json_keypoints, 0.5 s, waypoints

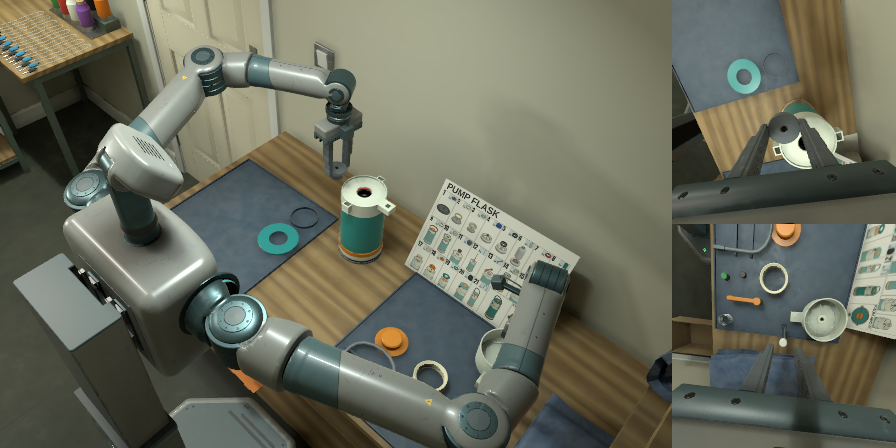R 537 -586 264, -1 0 -100, 100 -3 -1, 36. L 669 79 319, -1 0 -100, 99 -11 -1, 52. Base. Camera -221 -744 1393, 50 46 -73, 69 -72 1
{"right": {"points": [537.8, -586.0, 383.7, 509.1, -585.7, 263.9, 564.8, -587.1, 263.5]}, "left": {"points": [670.8, 78.7, 439.1, 705.1, 74.9, 318.6, 633.5, 83.0, 319.5]}, "base": [0.0, 0.0, 0.000]}

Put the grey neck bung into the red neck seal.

{"right": {"points": [537.6, -586.0, 383.5, 508.9, -585.6, 263.7, 564.6, -587.0, 263.4]}, "left": {"points": [708.3, 31.4, 425.1, 739.1, 28.0, 305.1, 677.4, 35.1, 305.1]}, "base": [-0.1, 0.0, 0.000]}
